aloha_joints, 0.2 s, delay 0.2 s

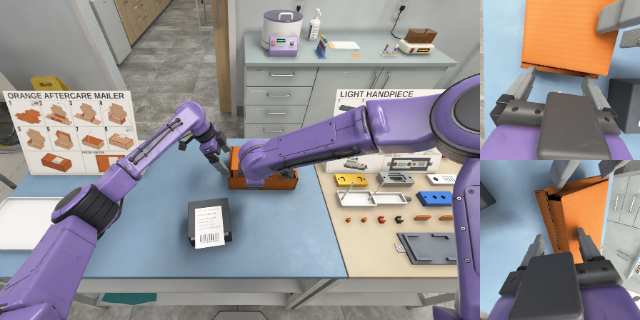R joints 125 11 45 106 -82 -55 20, 534 -41 96, 48 -1 -88, 88 -2 48, 66. L joints 66 19 120 64 -68 -100 -24, 614 51 77, 0 -43 -90, -100 2 -1, 94. Torso joints 775. Base. Head 0 49. Camera 125 1 629, 66 0 -75, 0 -100 0
[1.160, 0.338, 2.091, 1.117, -1.191, -1.745, -0.414, 1.00, 2.179, 0.194, 0.790, 1.850, -1.430, -0.958, 0.355, 0.70, 0.775, 0.000, 0.000, 0.000, 0.001, 0.849]

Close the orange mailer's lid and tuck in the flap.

[1.153, 0.323, 2.078, 1.092, -1.212, -1.738, -0.426, 1.00, 2.090, 0.220, 0.844, 1.722, -1.136, -1.036, 0.086, 0.69, 0.775, 0.000, 0.000, 0.000, 0.001, 0.849]
